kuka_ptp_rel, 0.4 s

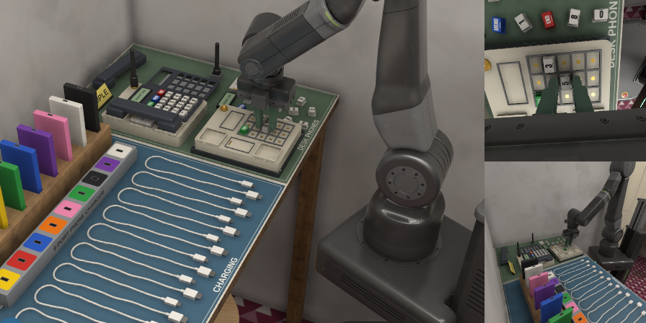R joints -19 20 114 -11 46 95, 407 22 51, 5 -13 -99, -93 -37 0, 19. Torso joints 373. Base. Camera -466 1027 1013, 53 -57 -63, -71 -70 3

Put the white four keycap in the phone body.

PTP_REL {A1 1.84, A2 -1.45, A3 -1.28, A4 1.12, A5 2.39, A6 -2.44}
GRIP(27.4)
